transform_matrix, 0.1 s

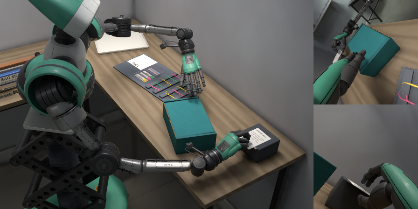R 712 -138 80, 75 48 -47, 39 25 88, 26, tips 15 27 124, 24 67 125, 7 67 125, -10 40 66, -21 39 59. L 527 204 109, 19 3 -98, -8 100 2, 29, tips 56 -104 74, 27 -143 97, 4 -153 102, -17 -145 97, -40 -122 85. Base. Camera 401 -1275 1120, -1 80 -61, 100 2 0
right matrix: -0.537 0.394 0.746 0.712 0.843 0.249 0.476 -0.138 0.001 0.885 -0.466 0.080; gripper: 0.026; thumb: 0.015 0.027 0.124; index: 0.024 0.067 0.125; middle: 0.007 0.067 0.125; ring: -0.010 0.040 0.066; little: -0.021 0.039 0.059
left matrix: -0.979 -0.079 0.190 0.527 -0.074 0.997 0.033 0.204 -0.192 0.018 -0.981 0.109; gripper: 0.029; thumb: 0.056 -0.104 0.074; index: 0.027 -0.143 0.097; middle: 0.004 -0.153 0.102; ring: -0.017 -0.145 0.097; little: -0.040 -0.122 0.085
base: 0.000 0.000 0.000

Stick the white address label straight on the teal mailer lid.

right matrix: -0.537 0.394 0.746 0.713 0.844 0.251 0.475 -0.138 0.000 0.884 -0.467 0.080; gripper: 0.025; thumb: 0.015 0.028 0.124; index: 0.024 0.066 0.125; middle: 0.007 0.066 0.125; little: -0.022 0.039 0.059
left ring: -0.018 -0.145 0.097
